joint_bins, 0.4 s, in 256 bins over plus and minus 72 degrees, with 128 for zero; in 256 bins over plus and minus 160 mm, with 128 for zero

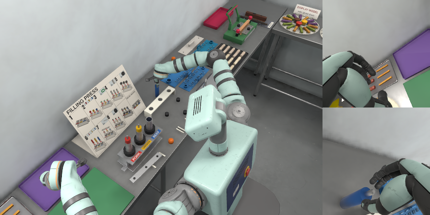R joints 112 70 -114 89 -130 74 -104, 626 -368 109, 0 0 -100, 71 -71 0, 29, tips 13 19 104, 20 60 105, 6 61 105. L joints 52 122 -20 108 127 -83 61, 452 439 334, 0 0 -100, -97 -26 0, 21, tips 14 -16 90, 14 -62 92, 5 -37 63. Torso joints 180. Base. Camera -70 550 1181, 39 -54 -75, -81 -59 0

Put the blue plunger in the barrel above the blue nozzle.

124 126 128 128 126 125 132 67 128 128 128 128 126 128 128 126 128 128 128 128 128 128 128 128 65 128 128 128 128 128 128 128 128 128 128 128 128 128
